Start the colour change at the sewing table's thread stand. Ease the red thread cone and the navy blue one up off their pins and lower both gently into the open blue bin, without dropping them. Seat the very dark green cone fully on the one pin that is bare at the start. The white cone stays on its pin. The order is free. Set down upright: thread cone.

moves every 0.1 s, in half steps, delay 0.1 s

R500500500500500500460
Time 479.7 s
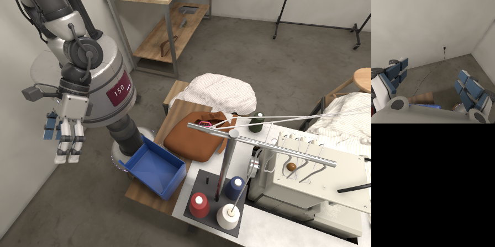C555 R408608302460563434430526567120e414491369

R514504497503496500460
R537508491509488503460
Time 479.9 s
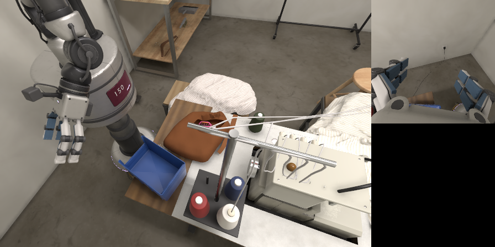C555 R409608301461564434429525566114e414491369

R565512485511480505460
R590514479514472505460
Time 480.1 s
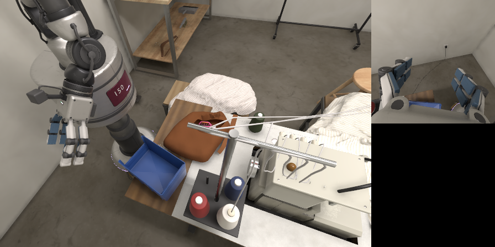C555 R415609300464566434424521562098e416492369

R606514477517468505466
R613512476518464504500
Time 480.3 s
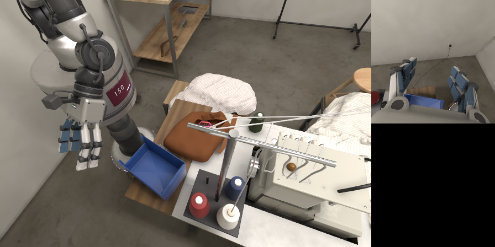C555 R426611297470569434417516554079e419494368

R613510476514462503500
R613510476513462501500
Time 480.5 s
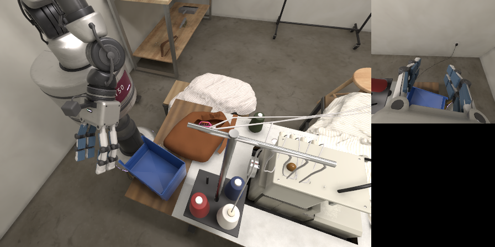C555 R438612295478573435411511543064e422495368

R610510476513462501500
R607512473511462503500
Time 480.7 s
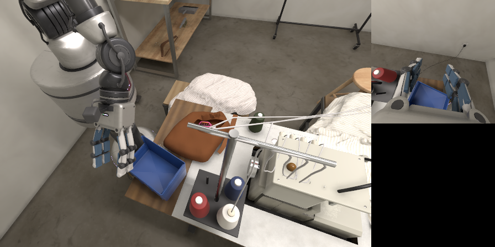C555 R449613292486576436405509531064e425497366

R601516473511462503500
R594520475510462504500
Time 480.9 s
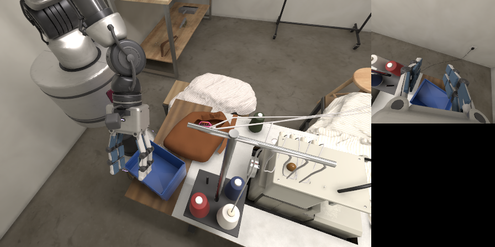C555 R461615290493578438402506518064e428500364

R589524475510462504500
R583530475509462503500
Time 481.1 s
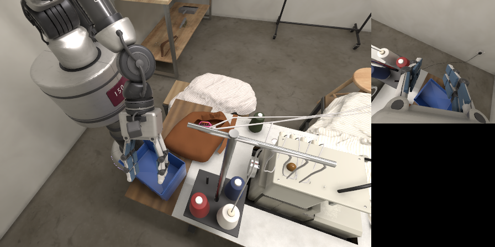C555 R470617287500580440400504505064e431503362

R577536475507460504500
R569540475506460503500
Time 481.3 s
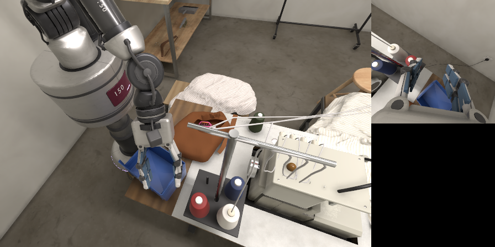C555 R479621284507582443400502491064e434507359

R559540476506466503500
R545536480503472503500
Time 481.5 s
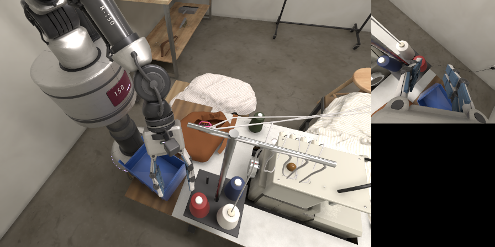C555 R485625282513583446403501478064e437512356

R531528485501478501500
R518520490500484500500
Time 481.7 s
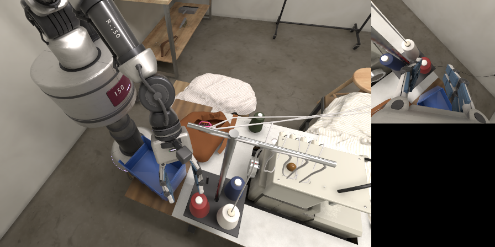C555 R489629280517584448405500470064e438515353

R510512493500492500500
R504506496500496500500
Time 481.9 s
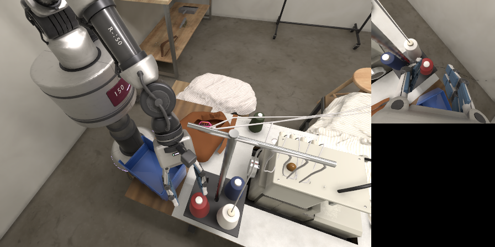C555 R490630280518584449406500466064e439516352

hold
R499500501
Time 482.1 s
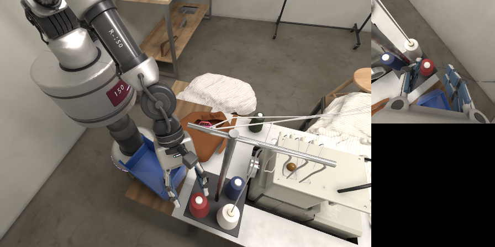C555 R490630279519584449406500465064e439517352

hold
hold
R508522497
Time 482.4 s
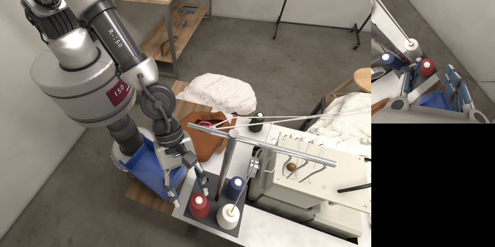C555 R490630280519584449406500466064e438516352

R515544493
R518560487
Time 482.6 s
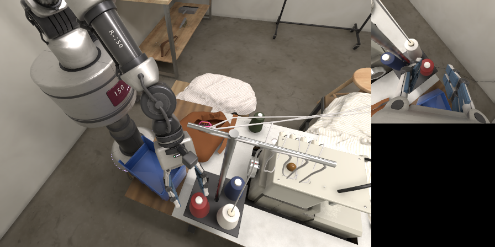C555 R491633279519584449406500466064e440520351

R518560484
R513548487
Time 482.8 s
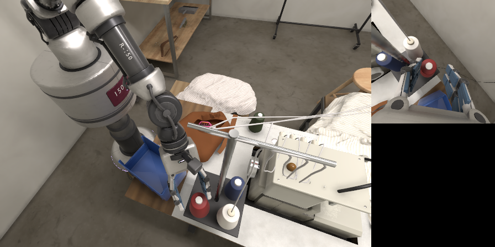C555 R493640278519584449406500466064e443526348

R510534490
R507522493
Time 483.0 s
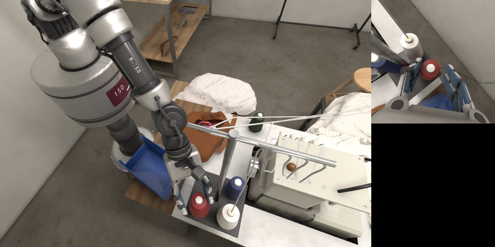C555 R495644276519584449406500466064e444529347

R504516496
R503506497
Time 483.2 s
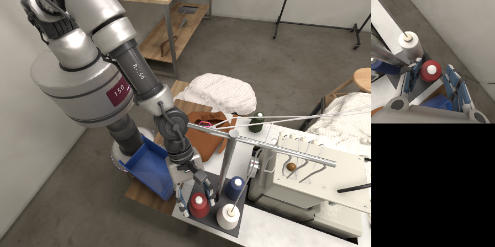C555 R495647276519584449406500466064e445531346

hold
hold
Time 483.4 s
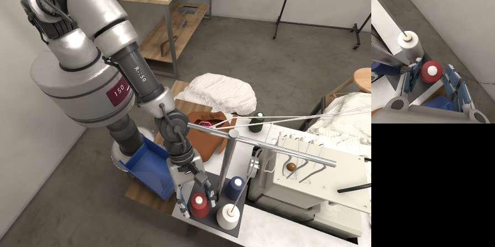C555 R495647276519584449406500466064e445531346

R504500501500500500460
R507500501500500500460
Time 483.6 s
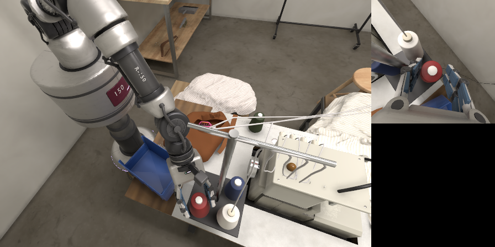C555 R495647276519584449406500466064e445531346

R506500503500500500460
R501498501500500500460
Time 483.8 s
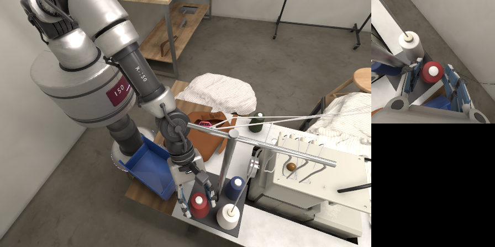C555 R496647276519584449406500466054e446531347

R500480500500500500490
R500458500500500500490
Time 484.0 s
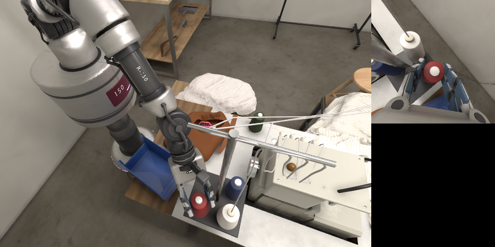C555 R496647276519584449406500466052e445531347

R500442500500500500490
R499438501
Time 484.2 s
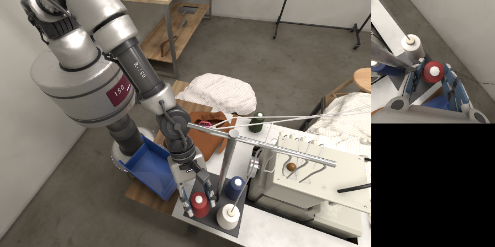C555 R496642276519584449406500466052e444527348

R500438500
R497446503500504500500
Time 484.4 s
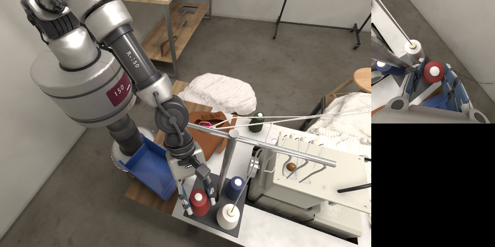C555 R496635276519584449406500466052e442522350

R485462513501510499500
R471482527504516499500
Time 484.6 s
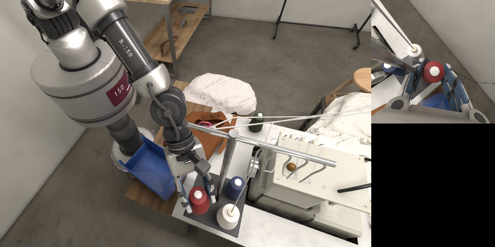C555 R496630277518584449405500467052e441519352

R451500542506524500500
R436514558506532503500
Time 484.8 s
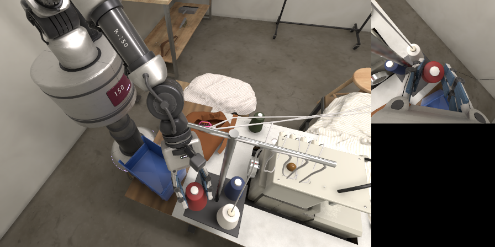C555 R492628280515585449403501474052e439516354

R427526566506536503500
R422532569506538503500
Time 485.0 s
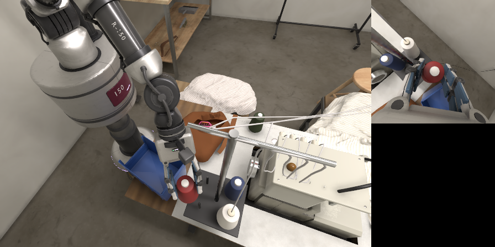C555 R485630286508586449401501486052e439513356

R419536569503538503500
R419538569499538504500
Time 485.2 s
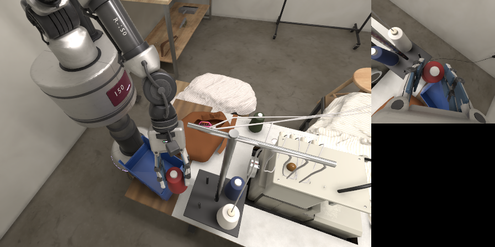C555 R476634294501587450400501500052e439512358

R423542568496538504500
R427546563494536503500
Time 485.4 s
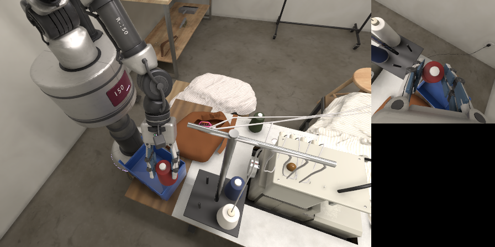C555 R468638301493586449401500514052e441512360

R444544546494528500500
R462538530494522500500
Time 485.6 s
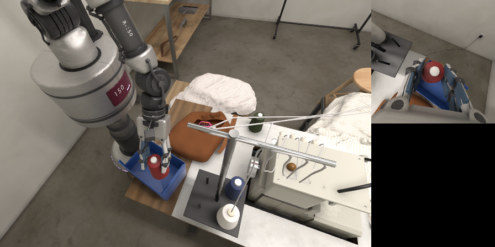C555 R460643307486585449403499526052e443514361

R482522513
R496508504500504500500
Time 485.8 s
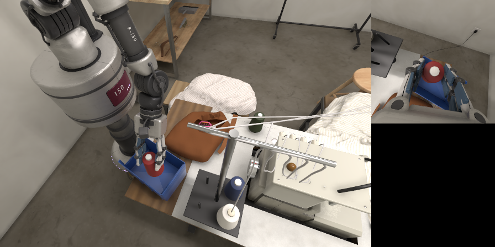C555 R457647310482584448405500532052e445516360

hold
R500500500
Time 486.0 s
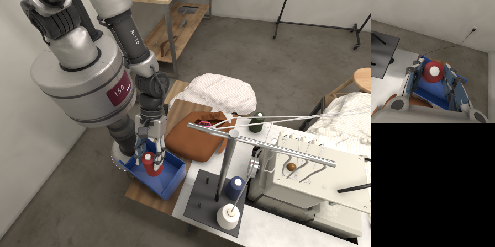C555 R457647310482584448406500533052e445516360

R500504500
R500522500
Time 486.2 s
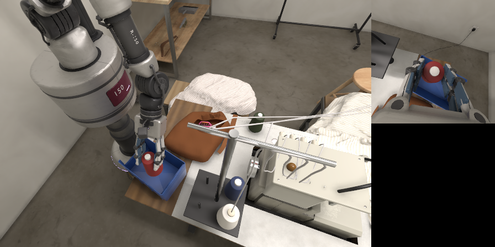C555 R457647310482584448406500533052e445516360

R500544500
R500566500
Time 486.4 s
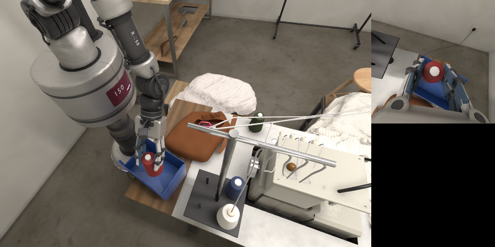C555 R457650310482584448406500533052e447520359

R500578500
R500586500
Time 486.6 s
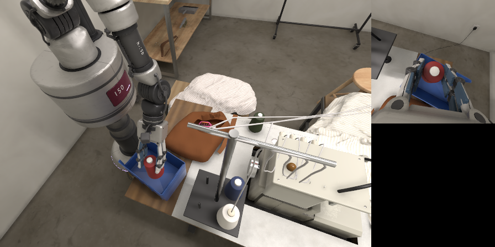C555 R457658310482584448406500533052e451527356

R500584500
R500578500
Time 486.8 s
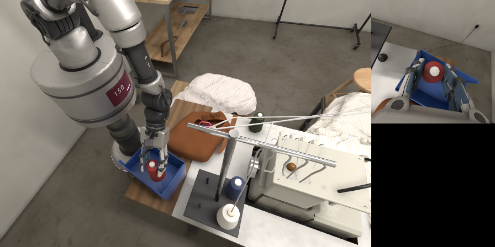C555 R457667310482584448406500533052e454535354

R501568501
R500552503500500500500
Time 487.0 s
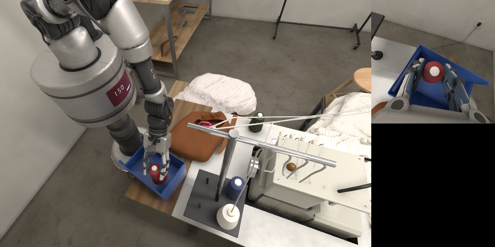C555 R457675310482584448406500533052e456543352

R500536500
R500524500
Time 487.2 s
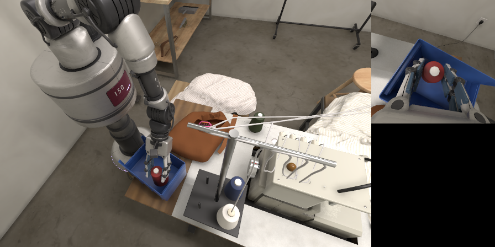C555 R457681310482584448406500533052e457547352

R500518500
R499514501
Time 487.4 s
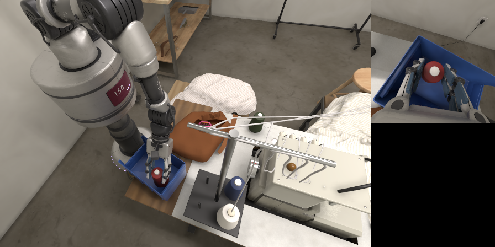C555 R457683310482584449406500533052e457549351

R500512500
R500508500
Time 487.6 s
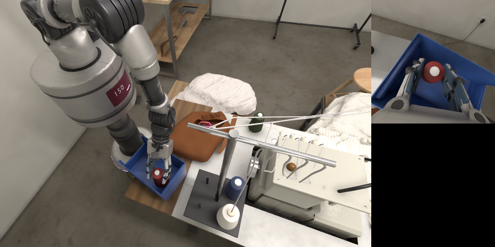C555 R457685310482584448406500533052e458550351

hold
hold
